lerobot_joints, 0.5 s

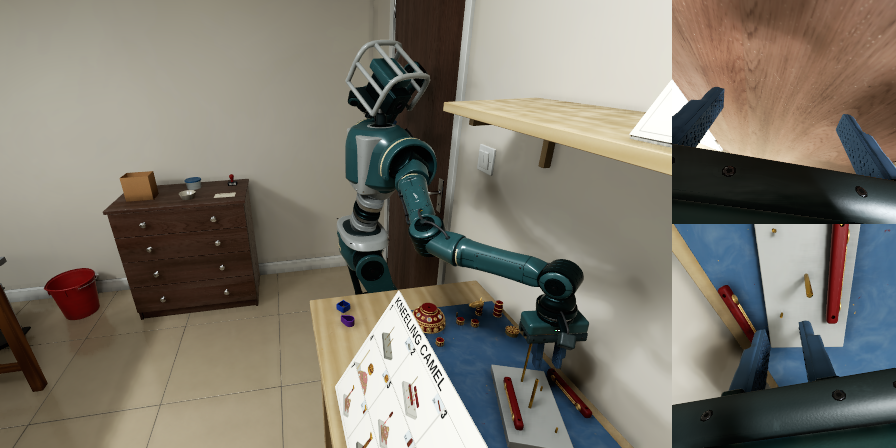R joints -40 66 64 53 -113 91 47, 148 -785 136, 8 -1 -100, -96 26 -8, 30. L joints 142 -7 64 139 79 103 -129, 214 456 460, 82 16 -55, 17 -98 -3, 110. Torso joints 462. Base. Camera -394 -1270 733, 17 89 -41, 98 -20 -3
{"right_j1.pos": -40.2, "right_j2.pos": 66.1, "right_j3.pos": 63.6, "right_j4.pos": 52.5, "right_j5.pos": -113.2, "right_j6.pos": 91.5, "right_j7.pos": 47.1, "right_grip.pos": 27, "left_j1.pos": 141.9, "left_j2.pos": -6.8, "left_j3.pos": 63.6, "left_j4.pos": 139.4, "left_j5.pos": 79.1, "left_j6.pos": 103.3, "left_j7.pos": -128.5, "left_grip.pos": 100, "t1.pos": 462.3, "forward.pos": 0.0, "left.pos": 0.0, "turn_left.pos": 0.0}

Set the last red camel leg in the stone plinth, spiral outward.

{"right_j1.pos": -21.4, "right_j2.pos": 76.7, "right_j3.pos": 33.7, "right_j4.pos": 38.7, "right_j5.pos": -99.0, "right_j6.pos": 82.3, "right_j7.pos": 36.3, "right_grip.pos": 27, "left_j1.pos": 141.9, "left_j2.pos": -6.8, "left_j3.pos": 63.6, "left_j4.pos": 139.4, "left_j5.pos": 79.1, "left_j6.pos": 103.3, "left_j7.pos": -128.5, "left_grip.pos": 100, "t1.pos": 462.3, "forward.pos": -0.1, "left.pos": 0.1, "turn_left.pos": 0.0}
